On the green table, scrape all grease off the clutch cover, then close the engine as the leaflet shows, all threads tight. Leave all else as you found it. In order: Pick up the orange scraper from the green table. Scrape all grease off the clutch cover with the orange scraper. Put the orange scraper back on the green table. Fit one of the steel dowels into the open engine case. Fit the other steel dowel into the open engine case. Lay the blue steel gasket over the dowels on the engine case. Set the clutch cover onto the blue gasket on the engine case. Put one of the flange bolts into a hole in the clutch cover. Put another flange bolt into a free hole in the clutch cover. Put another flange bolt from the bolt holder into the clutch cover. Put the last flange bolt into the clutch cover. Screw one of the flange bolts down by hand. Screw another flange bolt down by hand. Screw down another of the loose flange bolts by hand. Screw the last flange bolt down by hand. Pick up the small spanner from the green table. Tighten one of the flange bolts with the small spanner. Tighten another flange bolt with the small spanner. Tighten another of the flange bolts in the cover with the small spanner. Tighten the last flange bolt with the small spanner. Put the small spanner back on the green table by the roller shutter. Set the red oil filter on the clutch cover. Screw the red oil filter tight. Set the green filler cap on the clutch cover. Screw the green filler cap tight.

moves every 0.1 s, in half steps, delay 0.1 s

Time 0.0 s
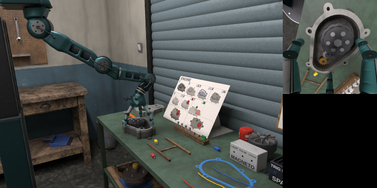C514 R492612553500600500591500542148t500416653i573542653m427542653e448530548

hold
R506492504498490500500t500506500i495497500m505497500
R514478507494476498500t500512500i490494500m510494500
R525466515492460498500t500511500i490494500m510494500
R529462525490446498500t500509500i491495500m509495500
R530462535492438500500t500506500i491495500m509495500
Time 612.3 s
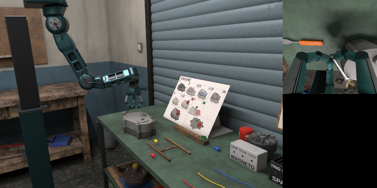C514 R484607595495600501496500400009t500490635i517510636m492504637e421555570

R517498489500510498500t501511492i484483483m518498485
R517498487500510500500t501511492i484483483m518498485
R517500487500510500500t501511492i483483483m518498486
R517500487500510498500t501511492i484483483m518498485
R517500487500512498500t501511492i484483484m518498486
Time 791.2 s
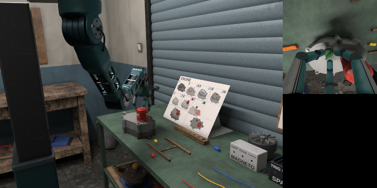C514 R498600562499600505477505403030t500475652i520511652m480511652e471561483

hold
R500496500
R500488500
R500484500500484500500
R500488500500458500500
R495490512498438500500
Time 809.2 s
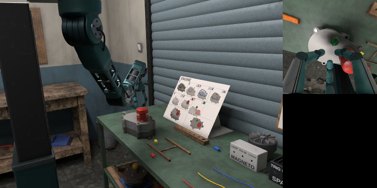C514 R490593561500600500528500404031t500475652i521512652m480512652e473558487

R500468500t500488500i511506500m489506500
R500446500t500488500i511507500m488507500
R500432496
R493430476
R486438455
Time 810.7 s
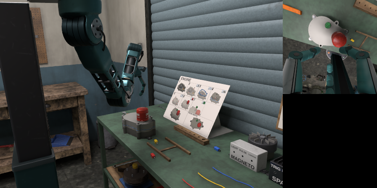C514 R486571547500600500528500404059t500462652i533519652m467519652e473559486

hold
hold
hold
hold
hold
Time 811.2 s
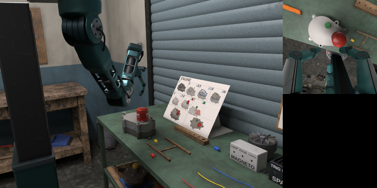C514 R486571547500600500528500404059t500462652i533519652m467519652e473559486

done
